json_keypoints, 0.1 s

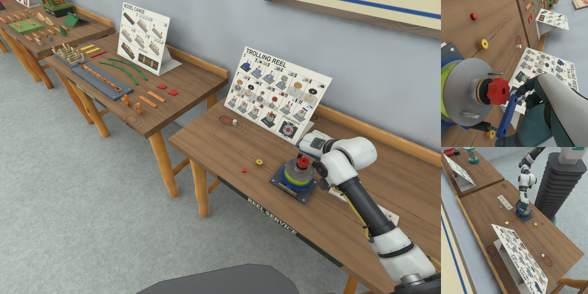R 477 -415 977, 37 -44 -82, 77 64 0, 52, tips 16 1 125, 15 91 126, 6 45 63, -10 43 56, -22 42 51. Base. Camera 67 -19 1554, 64 -11 -76, -18 -98 0
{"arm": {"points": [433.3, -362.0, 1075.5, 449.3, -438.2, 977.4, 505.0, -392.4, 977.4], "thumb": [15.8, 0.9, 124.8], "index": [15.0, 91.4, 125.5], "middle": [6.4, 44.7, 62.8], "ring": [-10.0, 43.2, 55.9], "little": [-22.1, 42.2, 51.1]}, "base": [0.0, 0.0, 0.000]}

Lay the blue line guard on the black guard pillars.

{"arm": {"points": [432.2, -361.2, 1072.4, 454.8, -432.3, 974.3, 498.4, -395.8, 974.3], "thumb": [15.7, 10.0, 125.5], "index": [15.6, 82.4, 126.6], "middle": [6.4, 44.7, 62.7], "ring": [-10.1, 43.5, 55.8], "little": [-21.8, 42.3, 51.1]}, "base": [0.0, 0.2, 0.000]}
